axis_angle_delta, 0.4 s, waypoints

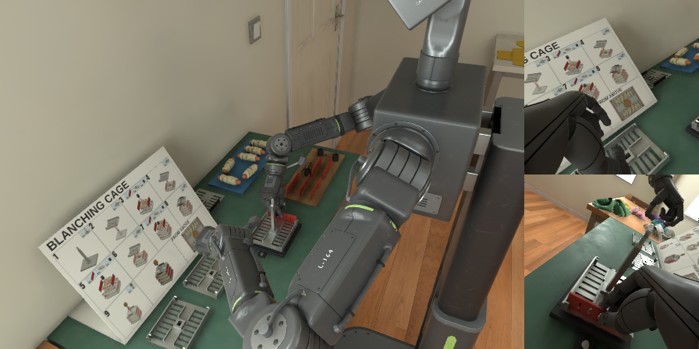R 403 -55 48, -25 7 -97, 8 100 5, 0, tips 13 32 105, 21 44 106, 5 45 106, -8 35 50, -18 34 46. L 448 204 130, 7 -36 -93, -98 17 -14, 18, tips 14 -18 91, 14 -61 92, 5 -36 62, -8 -34 55, -18 -33 50. Base. Camera 15 759 855, 38 -71 -59, -90 -44 -5

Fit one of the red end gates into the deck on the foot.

right position: 0.0 0.0 0.6; gripper: 0.3; thumb: 0.0 -0.3 0.0; index: 0.0 0.3 0.0; middle: 0.0 0.3 0.0; ring: 0.0 0.0 0.0; little: 0.0 0.0 0.0
left position: 0.0 0.0 0.0; gripper: 1.9; thumb: 0.0 0.0 0.0; index: 0.0 0.0 0.0; middle: 0.0 0.0 -0.1; ring: 0.0 0.0 -0.1; little: 0.0 0.0 0.0
base: 0.0 0.0 0.0
